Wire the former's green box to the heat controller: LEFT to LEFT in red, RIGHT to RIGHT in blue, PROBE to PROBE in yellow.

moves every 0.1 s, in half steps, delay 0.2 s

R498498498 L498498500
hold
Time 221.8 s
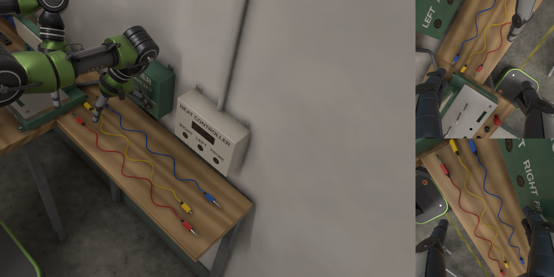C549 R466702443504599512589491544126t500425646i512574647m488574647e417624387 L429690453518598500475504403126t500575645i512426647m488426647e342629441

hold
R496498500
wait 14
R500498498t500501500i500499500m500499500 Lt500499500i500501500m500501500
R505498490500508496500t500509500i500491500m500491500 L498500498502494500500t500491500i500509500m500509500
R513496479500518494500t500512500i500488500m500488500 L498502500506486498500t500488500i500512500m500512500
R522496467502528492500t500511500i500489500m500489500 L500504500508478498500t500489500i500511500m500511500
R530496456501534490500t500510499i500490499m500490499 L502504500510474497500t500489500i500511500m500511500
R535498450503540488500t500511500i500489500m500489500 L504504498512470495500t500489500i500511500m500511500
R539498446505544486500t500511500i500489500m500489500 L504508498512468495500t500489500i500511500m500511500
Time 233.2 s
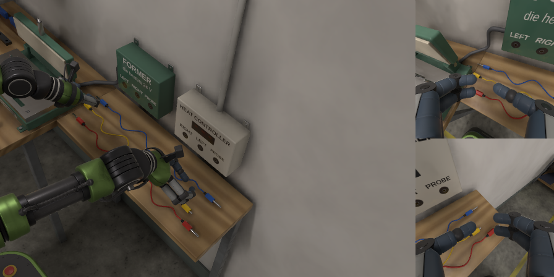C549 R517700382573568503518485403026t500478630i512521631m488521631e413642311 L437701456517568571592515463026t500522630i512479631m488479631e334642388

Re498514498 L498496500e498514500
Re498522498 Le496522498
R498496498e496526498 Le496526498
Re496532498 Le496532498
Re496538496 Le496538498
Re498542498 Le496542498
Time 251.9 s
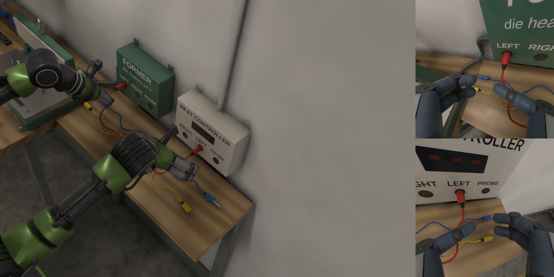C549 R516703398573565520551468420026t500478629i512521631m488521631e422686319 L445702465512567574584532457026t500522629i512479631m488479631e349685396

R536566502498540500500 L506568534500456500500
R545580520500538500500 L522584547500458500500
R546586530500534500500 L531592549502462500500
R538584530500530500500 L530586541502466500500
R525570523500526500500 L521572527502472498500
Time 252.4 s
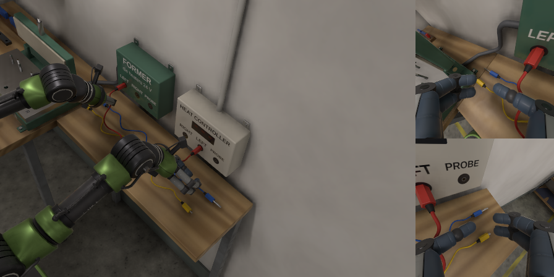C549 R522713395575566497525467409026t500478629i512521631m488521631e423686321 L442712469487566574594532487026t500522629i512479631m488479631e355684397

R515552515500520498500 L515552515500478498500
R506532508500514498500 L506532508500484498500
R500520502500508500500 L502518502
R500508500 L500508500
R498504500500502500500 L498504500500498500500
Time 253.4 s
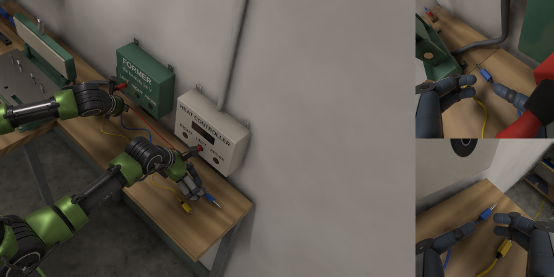C549 R528729399573566482506467406026t500478629i512521631m488521631e430685329 L447728475471566569594532508026t500522629i512479631m488479631e366681402

hold
R512504493 L491504512500502500500
R525510487 L485510525500504500500
R539516484 L480518539500504500500
R541520486502500500500 L482522541500504500500
R534524496 L492526534
R524526503 L499528526
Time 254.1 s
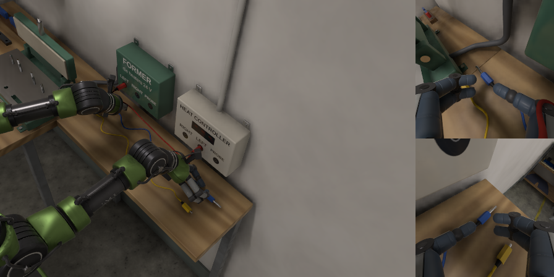C549 R531730398573566481506467406026t500478629i512521631m488521631e431684329 L445729478472566570594532507026t500522629i512479631m488479631e365681402

R512526507 L505528516
R506522506 L505524510
R502514504
L500506502
Rt500497502
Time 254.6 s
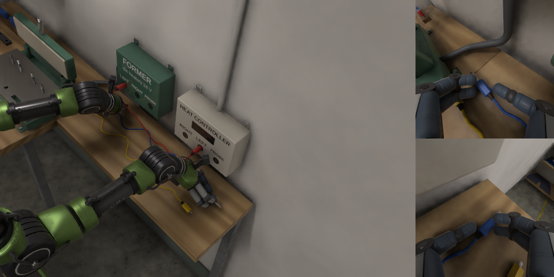C549 R536735398573566482506468405025t500479628i512521631m488521631e434683331 L445735483473566570594532506026t500522629i512479631m488479631e367680405

Lt500502501
Rt500496503
Rt500495503 Lt500503502
Rt500502502i500495500m500495500 Lt500497501i500505500m500505500
hold
Rt500503502i500495500m500495500 Lt500496501i500505500m500505500
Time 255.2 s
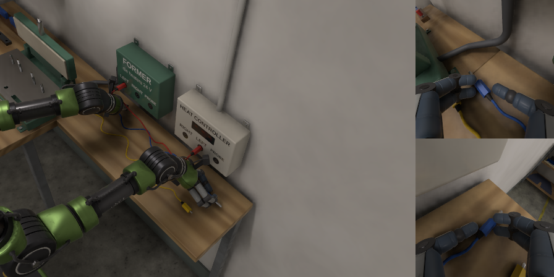C549 R536735399574566483506469405023t500481628i512521631m488521631e435683332 L445735484474566571595532506024t500520628i512479631m488479631e367680405

Ri500495500m500499500 Lt500496501i500505500m500505500
Rt500497501i500495500 Lt500501501i500505500m500500499
Rt500497501i500495500m500500499 Li500505500m500500499
Ri500495500 Li500505500
Ri500495500 Li500505500
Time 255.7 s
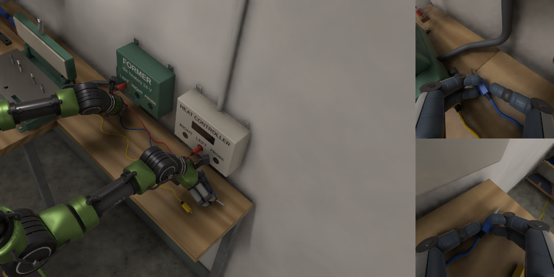C549 R536736399574566483506469405014t500484628i512513631m488518631e435683332 L445735484474566570595532506014t500516629i512487631m488484631e367680405

Ri500495500 Li500505500
Ri500495500 Li500505500
Rt500502500i500498499m500497499 Lt500497499i500502499m500502500
Rt500510495i500493495m500491496 Lt500489493i500507495m500509496
Rt500516490i500489492m500486493 Lt500482487i500512491m500515492
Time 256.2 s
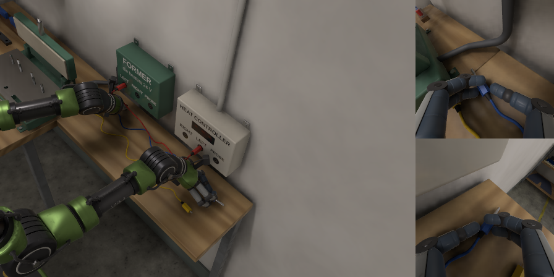C549 R536736399574566483506469405012t500484628i512507631m488518630e435683332 L445735484473566570595532506011t500516629i512493631m488483630e367680405

Rt500512493i500491495m500488495 Lt500483488i500512492m500515492
R494494494t500508496i500494497m500488495 L494492496t500492497i500507497m500512494
R489480489i500496499m500486495 L490476491500502500500t500496501i500501501m500511495
R481460481498496502500t500508497i500495498m500486493 L483456483498506500500t500499503i500499502m500509496
R477440475500488502500t500507497m500486493 L477438475498516500500t500497500i500501500m500510495
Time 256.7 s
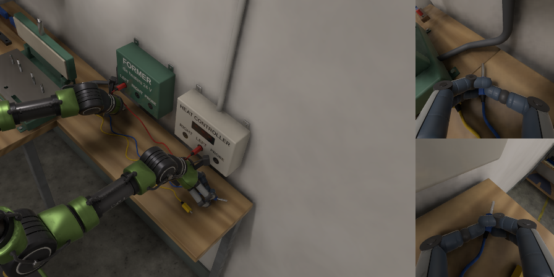C549 R536736398573566482506468405000t500492624i512499626m488515630e435683332 L445735483473566570594532506000t500508624i512502626m488486630e367680405

R467426472498476504500t500505499i500498499m500489494 L472424465496526500500t500494497i500503498m500511494
R459420472498468504500t500503500i500499500m500490495 L472416457494536500500t500491494i500505497m500511494
R449416477498460504500t500505499m500489494 L475414449492542500500t500489493i500506496m500513493
R443418481498458506500t500507496i500497498m500487493 L479416447492544500500t500487491i500507495m500514491
R439418483498456506500t500510494i500495496m500486491 L483418445492546500500t500486490i500507495m500516490
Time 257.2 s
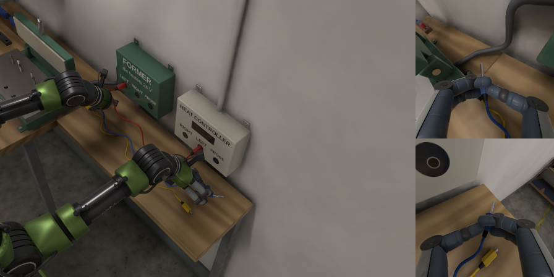C549 R530723394573567491519467407000t500490626i512499627m488515631e429685325 L441722477484567572594533490000t500509627i512502627m488487630e357683400

R439418485496454508500t500511492i500493495m500484490 L485420443492546502500t500483487i500509494m500517490
R438424495496454508500t500512492i500492495m500483489 L495426442492548502500
R435434513496454508500t500513492i500492494m500481488 L511436441494548502500m500518490
R432450538498454506500t500513492i500492494m500480487 L535452440494548502500
R429466566498454506500 L559468441492548502500m500519489
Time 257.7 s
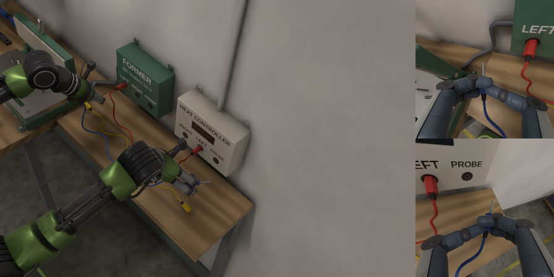C549 R519708391570570511546468417000t500492625i512497626m488515631e423686319 L439707467505571571587532462000t500508627i512504626m488486631e347686395

R430480584498456508500t500512493i500492495m500479487 L577480440492546502500
R431486594496456508500m500479486 L587486443492546502500
R438496587496458508500 L582496450492544502500
R454506576498462506500 L572504462494540500500
R473518557498468506500 L555516479494534500500
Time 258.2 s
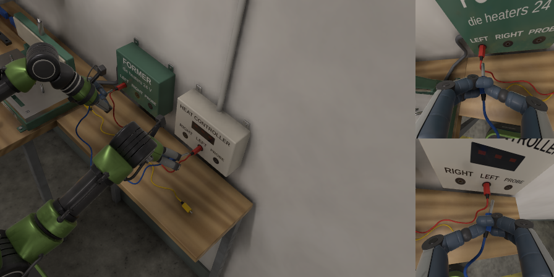C549 R505701404560574531571469436000t500493625i512497626m488514631e425686321 L451701455526574562568531434000t500508627i512504626m488486631e352685397

R492526538500476504500t500511495 L536526494496526500500
R503526522500484502500t500508498i500495497m500482488 L520528505496518500500
R505520510500490502500t500504500i500498499m500485490 L508522508
R502512504t500502501i500499500m500487491 L504512506
Rt500503500i500499499 L500506502500502500500
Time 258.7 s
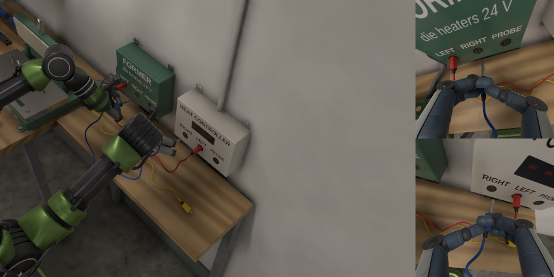C549 R500706416549576542584471454000t500492626i512497627m488514631e429685326 L463705451539576551550529419000t500508626i512504626m488486631e358683400

R500500500t500504499 L500502500500502500500
Rt500506498i500497498m500486491 L498500500
hold
hold
hold
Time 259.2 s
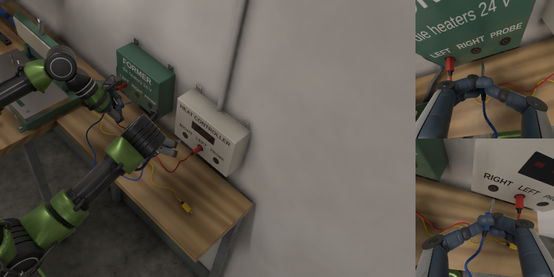C549 R500707417548577543585471456000t500491628i512498628m488514631e430685327 L463706451540576550549529418000t500508626i512504626m488486631e358683400

hold
hold
R502500504500496500500 L502498504504494496500
R507500510502492500500 L506498508508486492500
R509500512502490500500 L511498511511480489500
